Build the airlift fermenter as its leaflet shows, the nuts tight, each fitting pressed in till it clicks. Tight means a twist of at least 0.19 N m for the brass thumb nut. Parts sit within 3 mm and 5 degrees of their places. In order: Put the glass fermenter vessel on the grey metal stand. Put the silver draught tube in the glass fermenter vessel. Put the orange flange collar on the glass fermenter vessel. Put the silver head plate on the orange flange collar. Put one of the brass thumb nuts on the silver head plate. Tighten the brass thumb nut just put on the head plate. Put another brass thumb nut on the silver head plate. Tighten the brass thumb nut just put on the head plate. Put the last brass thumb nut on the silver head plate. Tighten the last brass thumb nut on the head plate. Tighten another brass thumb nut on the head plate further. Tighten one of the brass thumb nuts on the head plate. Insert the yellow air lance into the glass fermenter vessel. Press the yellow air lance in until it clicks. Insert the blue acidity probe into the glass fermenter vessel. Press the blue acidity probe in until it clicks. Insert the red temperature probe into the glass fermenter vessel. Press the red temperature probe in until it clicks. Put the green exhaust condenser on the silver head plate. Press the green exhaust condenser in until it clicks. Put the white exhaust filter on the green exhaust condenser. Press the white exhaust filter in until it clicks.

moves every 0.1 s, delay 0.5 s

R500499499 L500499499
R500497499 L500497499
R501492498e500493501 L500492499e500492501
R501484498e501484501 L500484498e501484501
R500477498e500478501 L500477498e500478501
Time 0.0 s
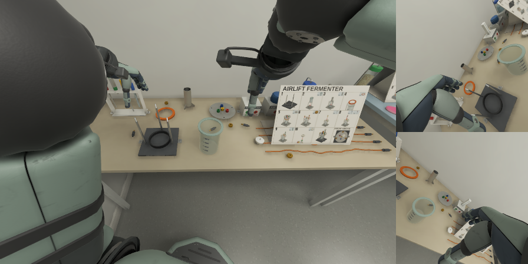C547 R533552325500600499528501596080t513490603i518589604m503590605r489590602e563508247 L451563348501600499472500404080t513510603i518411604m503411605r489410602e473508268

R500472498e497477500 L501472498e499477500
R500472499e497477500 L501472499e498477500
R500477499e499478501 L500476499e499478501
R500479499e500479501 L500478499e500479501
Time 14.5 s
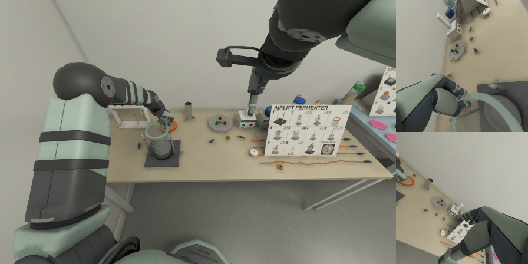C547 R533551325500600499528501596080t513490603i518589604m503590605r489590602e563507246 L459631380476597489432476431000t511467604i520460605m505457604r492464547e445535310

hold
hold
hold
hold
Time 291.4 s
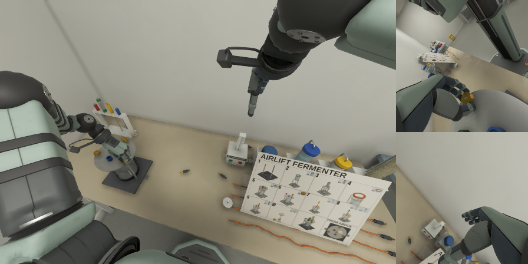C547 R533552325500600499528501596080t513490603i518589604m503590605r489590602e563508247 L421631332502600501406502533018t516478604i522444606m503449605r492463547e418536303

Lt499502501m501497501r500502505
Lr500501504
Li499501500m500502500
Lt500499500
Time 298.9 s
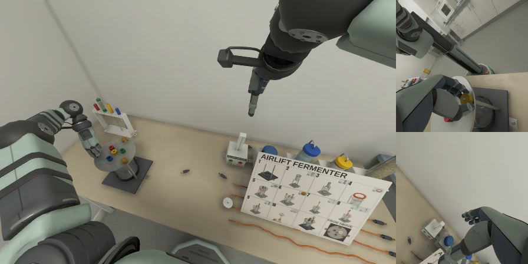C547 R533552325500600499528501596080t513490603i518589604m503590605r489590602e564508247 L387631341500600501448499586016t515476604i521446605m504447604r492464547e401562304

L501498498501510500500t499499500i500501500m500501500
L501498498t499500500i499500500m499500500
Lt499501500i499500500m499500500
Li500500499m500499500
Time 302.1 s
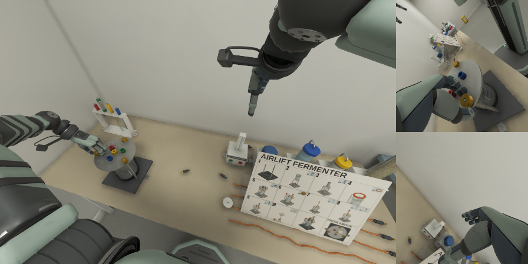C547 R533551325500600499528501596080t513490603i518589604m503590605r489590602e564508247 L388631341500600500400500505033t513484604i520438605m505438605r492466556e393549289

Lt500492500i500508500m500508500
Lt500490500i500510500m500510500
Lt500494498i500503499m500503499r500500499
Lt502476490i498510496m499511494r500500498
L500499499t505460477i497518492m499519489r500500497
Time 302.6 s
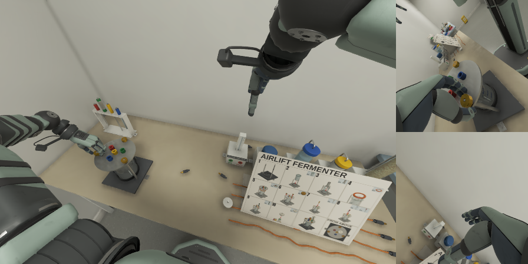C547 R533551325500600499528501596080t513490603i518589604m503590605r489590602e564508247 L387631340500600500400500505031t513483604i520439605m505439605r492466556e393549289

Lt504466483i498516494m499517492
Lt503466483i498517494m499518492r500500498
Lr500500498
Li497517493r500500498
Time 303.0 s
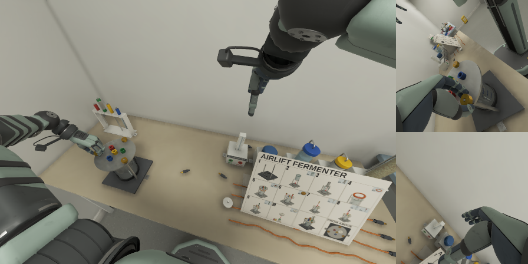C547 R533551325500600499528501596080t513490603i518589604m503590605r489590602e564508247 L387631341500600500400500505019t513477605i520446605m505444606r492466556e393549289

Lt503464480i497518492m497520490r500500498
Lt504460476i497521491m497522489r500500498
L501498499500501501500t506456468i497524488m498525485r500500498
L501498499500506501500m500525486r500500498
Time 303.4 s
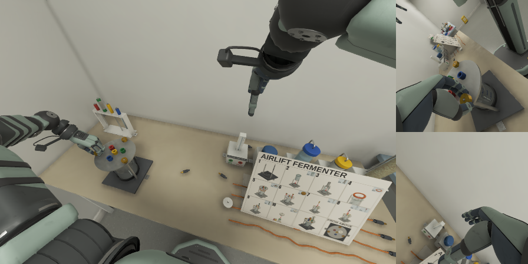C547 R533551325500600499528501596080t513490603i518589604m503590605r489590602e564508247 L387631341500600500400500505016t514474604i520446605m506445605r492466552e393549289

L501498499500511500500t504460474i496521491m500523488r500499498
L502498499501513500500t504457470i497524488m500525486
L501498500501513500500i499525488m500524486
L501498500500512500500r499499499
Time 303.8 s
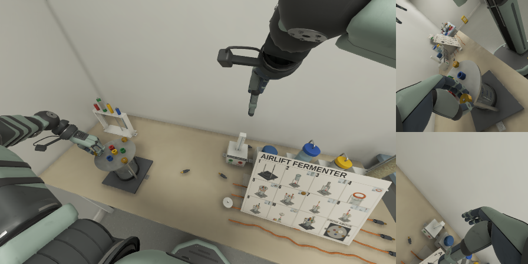C547 R533551325500600499528501596080t513490603i518589604m503590605r489590602e564508247 L387631341500600499400500506014t515473604i521447605m504445605r492466549e393549289

L501499499500511500500t501457470
L501498498500510500500
L501498498500509500500
L501499498500509500500t497458470
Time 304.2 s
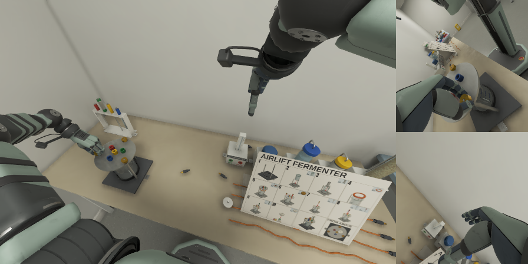C547 R533551325500600499528501596080t513490603i518589604m503590605r489590602e564508247 L387631340500600500402500520014t517473603i517446605m504446604r492465547e394550292

L501498498500509500500
L501498498500507501500
L501499498500505501500
L501498498500504500500t496458470m499522487
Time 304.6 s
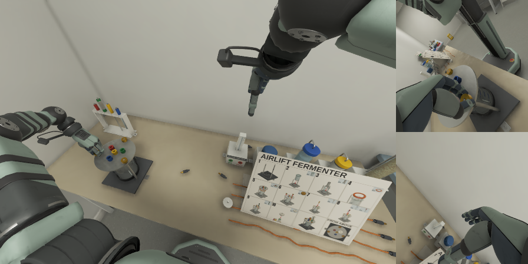C547 R533551325500600499528501596080t513490603i518589604m503590605r489590602e564508247 L387631341500600500406500534013t520473603i518446605m504447604r491464547e395552294

L500498498501503500500
L500499498501503500500
L501499498500503500500t495458470i498525488
L501499498500503500500
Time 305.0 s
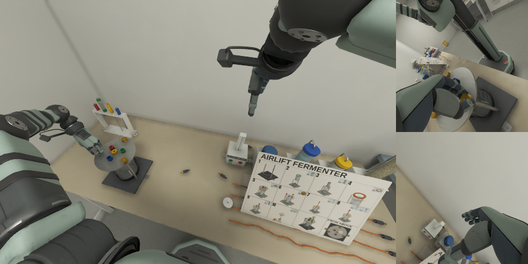C547 R533551325500600499528501596080t513490603i518589604m503590605r489590602e564508247 L387631340499600500410500545013t520473603i518446605m504447604r491464547e397553297

L501499498500504500500
L501498498500504500500t497457470i497523489
L502498499500503500500
L502499499500503500500
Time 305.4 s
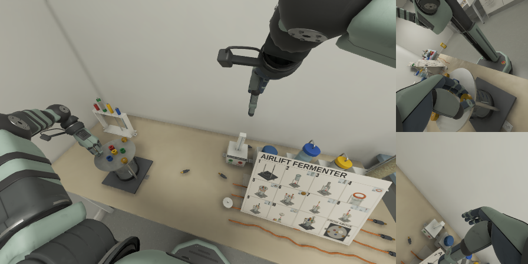C547 R533551325500600499528501596080t513490603i518589604m503590605r489590602e563508247 L387631341500600500412500548013t519473603i518446605m505447604r491464547e397554297

L503499499501504501500
L502498498500499500500
hold
L502499499
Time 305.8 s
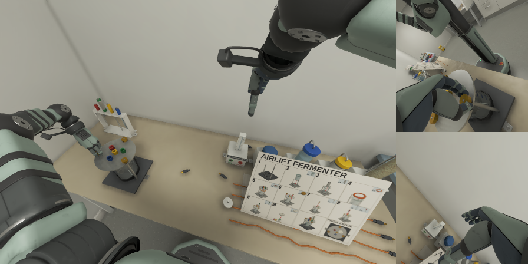C547 R533551325500600499528501596080t513490603i518589604m503590605r489590602e564508247 L387631340500600500414500552015t512474603i519448604m506445605r491464547e398554298

hold
hold
L502498499500504500500t504457471m498526485
L502498499500507500500
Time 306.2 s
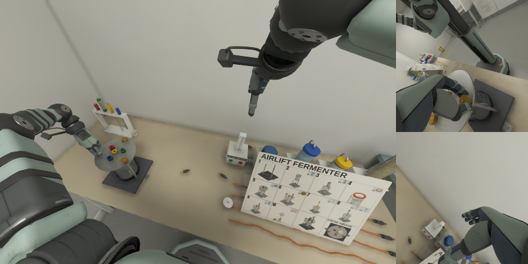C547 R533551325500600499528501596080t513490603i518589604m503590605r489590602e564508247 L387631340500600499414501552015t511474603i518448604m506445605r491464547e398554298

hold
hold
hold
L502499499501508500500
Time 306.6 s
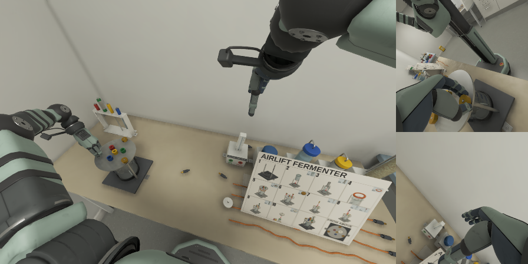C547 R533551325500600499528501596080t513490603i518589604m503590605r489590602e564508247 L387631340500600499414501552015t510474603i518448604m506444605r491464547e398555298

L502499498501513501500
L502498498500511501500
L502498498500505500500
hold
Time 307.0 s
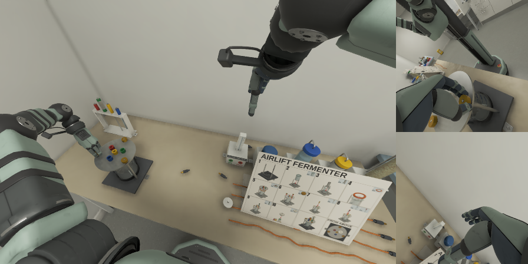C547 R533551325500600499528501596080t513490603i518589604m503590605r489590602e564508247 L387631340500600499417501556015t510474603i518448604m504445605r491464547e399555299

hold
hold
hold
L502499498500507500500
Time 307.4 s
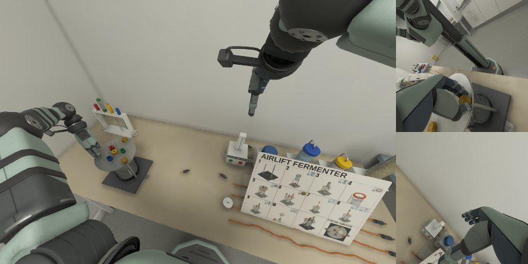C547 R533551325500600499528501596080t513490603i518589604m503590605r489590602e564508247 L386631340500600499424500566015t510474603i518448604m504445605r491464547e400555300

L501499499500512500500
hold
L502498498500504501500
hold
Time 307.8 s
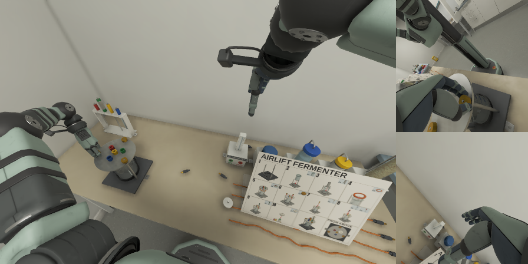C547 R533551325500600499528501596080t513490603i518589604m503590605r489590602e564508247 L386631340500600499425501566015t510474603i518448604m504445605r491464547e400556300

hold
hold
hold
L501498498501506500500
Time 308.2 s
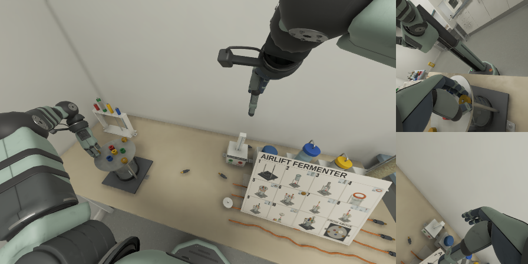C547 R533551325500600499528501596080t513490603i518589604m503590605r489590602e564508247 L386631340500600499431501573015t510474603i518448604m504445605r491464547e401557302

L501498498501511500500
L501498498500509500500
Lt505457471m500526484
hold
hold
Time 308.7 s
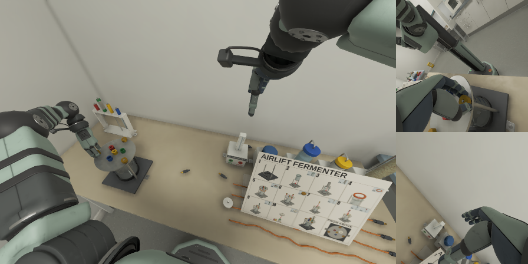C547 R533551325500600499528501596080t513490603i518589604m503590605r489590602e564508247 L386631340500600499432500574015t510474603i518448604m504445605r491464547e402556302

L501498498500507500500
L501498498500512500500
hold
hold
L501498498501502500500
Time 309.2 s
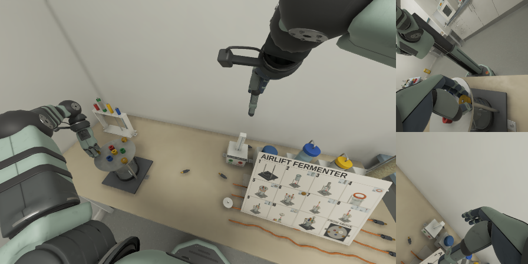C547 R533551325500600499528501596080t513490603i518589604m503590605r489590602e564508247 L386631340500600499440501580014t510474603i518448604m503445605r491464547e403557303

hold
hold
hold
L501498498500505500500
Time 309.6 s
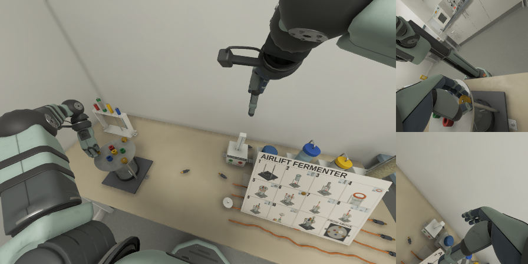C547 R533551325500600499528501596080t513490603i518589604m503590605r489590602e564508247 L386631340500600499448501585014t511474603i518448604m503445605r491464547e404557304

L501498498500510500500
L501498498500508501500
L501498498500504501500
hold
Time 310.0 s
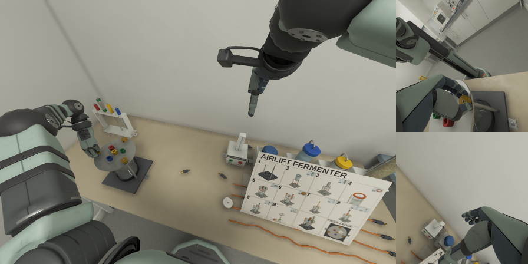C547 R533551325500600499528501596080t513490603i518589604m503590605r489590602e564508247 L386631340500600500449500586014t511474603i518448604m503445605r491464547e405557305

hold
hold
hold
L502498498500504500500
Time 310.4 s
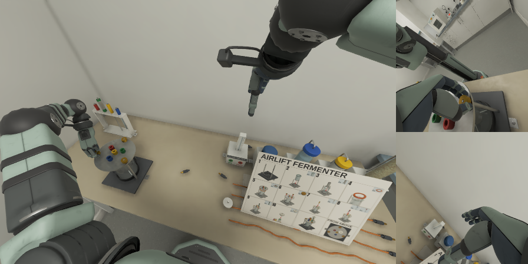C547 R533551325500600499528501596080t513490603i518589604m503590605r489590602e564508247 L386631340500600500456500590014t512474603i518448604m503445605r491464547e406557306

L502498498500507500500
L501498498500506500500
hold
hold
hold
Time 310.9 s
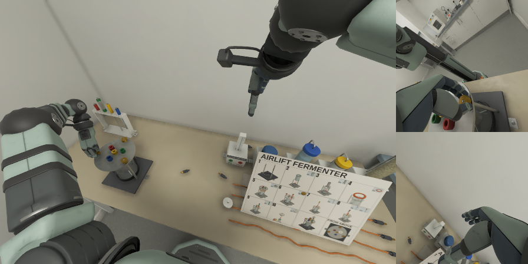C547 R533551325500600499528501596080t513490603i518589604m503590605r489590602e564508247 L386631340500600499457500590014t512474603i518448604m503445604r491464547e406557306

hold
hold
L501498497
L501497496
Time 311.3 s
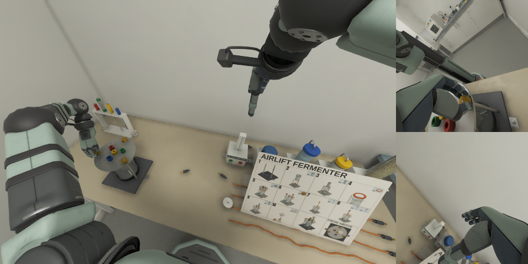C547 R533551325500600499528501596080t513490603i518589604m503590605r489590602e564508247 L386631340500600499462501592014t512474603i518448604m503446604r491464547e407557307

hold
hold
Lt501457471
hold
L501498497500500500500
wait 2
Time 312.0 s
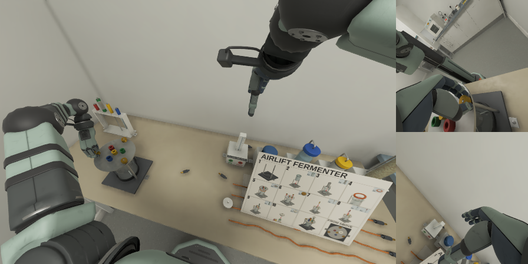C547 R533551325500600499528501596080t513490603i518589604m503590605r489590602e564508246 L386631340500600499462500592014t512474603i518448604m503446604r491464547e407557306

hold
Lt499471486i500514495m501516492
Lt499495498i500502499m500503499
Lt500501500i499499500m501500500
Li499498500m501499500
Lt500499500
Lt500499499i500499500m500499500
Lt500502499i500496500m499496500
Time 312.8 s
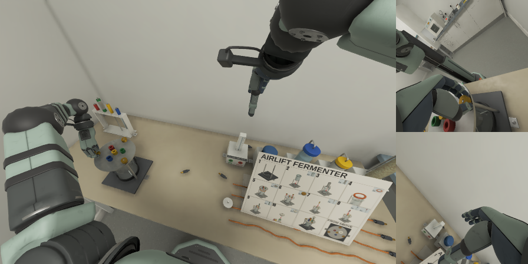C547 R533551325500600499528501596080t513490603i518589604m503590605r489590602e564508246 L386631340500600499461500592015t512474603i518448604m503446604r491464547e407557306

Lt500508500i500491501m500491500r500501503
Lt500508500i501492501m501492500r501502505
Lt500504501i502495501m502496501r501502506
Li502499500m502500500r500501505
Lm501502500r500500504
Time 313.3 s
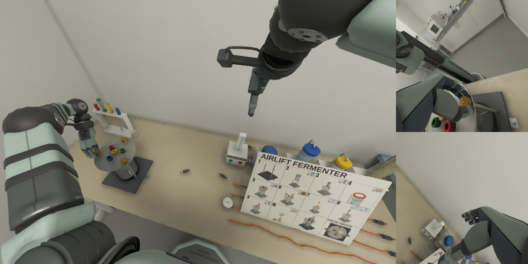C547 R533551325500600499528501596080t513490603i518589604m503590605r489590602e564508247 L386631340500600499462501592020t512478604i518446604m503444605r491464547e407557307

Lm501502500
hold
hold
hold
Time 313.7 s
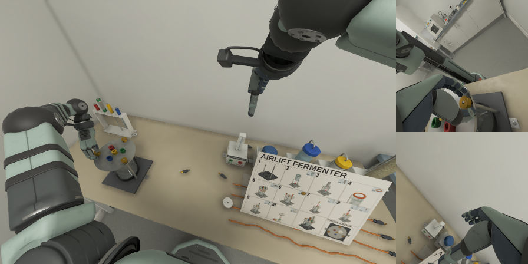C547 R533551325500600499528501596080t513490603i518589604m503590605r489590602e563508247 L386631340500600499462501592035t512485604i519438605m504435605r492466551e407557307

hold
L502500499500501500500
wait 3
R502500498
R510501499501500499500
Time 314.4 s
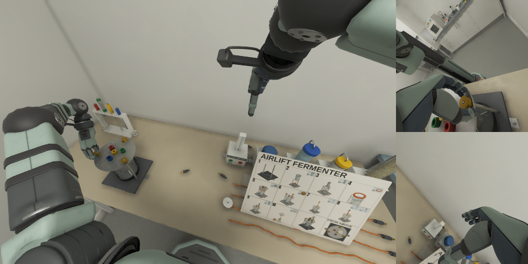C547 R533551325500600499528501596080t513490603i518589604m503590605r489590602e563508247 L386631340500600499462501592034t512484604i520438605m505437605r492466555e407557307

R526503501502501497500
R547507501503502496500e521501489
R565514499503503495500e531502482
R575523494503503495500e539505478
R576534487e544510476
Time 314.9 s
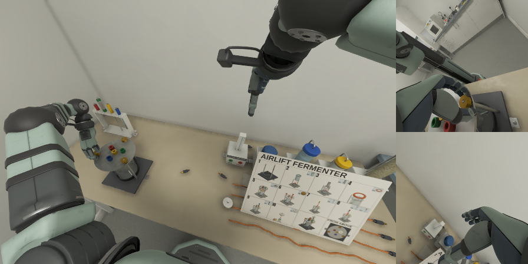C547 R534552325500600499528501596080t513490603i518589604m503590605r489590602e565508247 L386631340500600499463501593034t512484604i520438605m505437605r492466555e407557307

R570544480500500499500e545515473
R558551474498499501500e542518474
R543552471498498503500e537520476
R527548472498498505500e531520480
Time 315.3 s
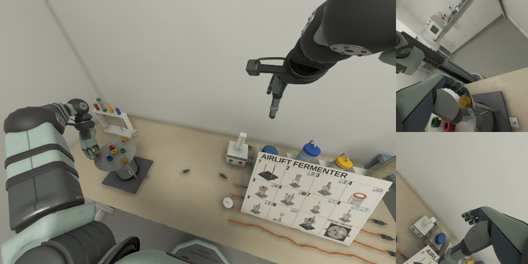C547 R551555326506600502530496595080t513490603i518589604m503590605r489590602e573508242 L386631340500600499463501593034t512484604i520438605m505437605r492466555e408557307

R515538477498498506500e523517485
R506525485
R502511492500499502500
R500503497
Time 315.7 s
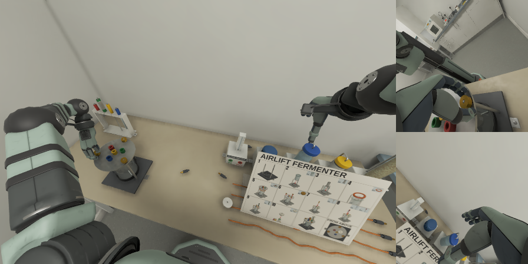C547 R579572319508600502531495595080t513490603i518589604m503590605r489590602e591514231 L386631340500600499463501593034t512484604i520438605m505437605r492466555e407557307

hold
hold
hold
hold
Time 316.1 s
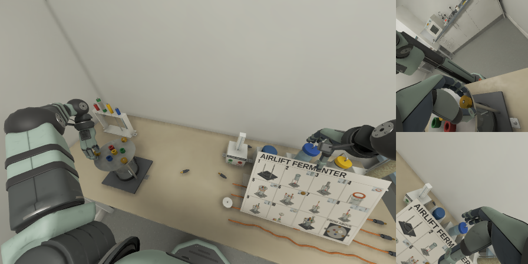C547 R586589310501600500528500596080t513490603i518589604m503590605r489590602e601521224 L386631340500600499463501593034t512484604i520438605m505437605r492466555e407557307

R501499498
R502499497
hold
hold
hold
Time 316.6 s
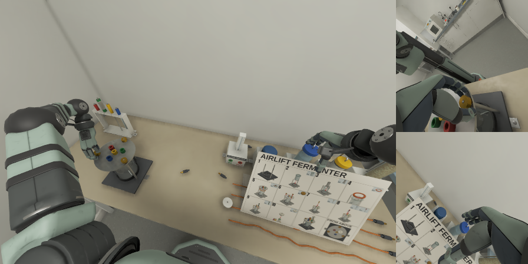C547 R586590309500600500528500596080t513490603i518589604m503590605r489590602e602522223 L386631340500600499463501593034t512484604i520438605m505437605r492466555e407557307

L500485498
L501472498501499500500
L506468497501491500500
L513473497500482500500
L518482497500474500500
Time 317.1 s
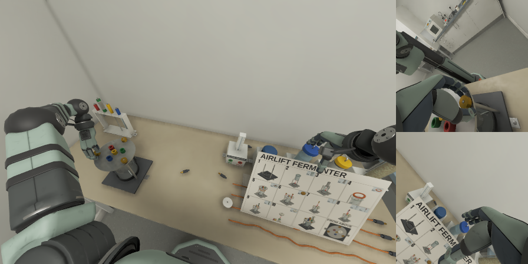C547 R586590309500600500528500596080t513490603i518589604m503590605r489590602e602522223 L386631340500600499463501593034t512484604i520438605m505437605r492466555e407557307

L521489498500469500500
L521492498500467500500
L522493498500467500500
L522493497500468500500
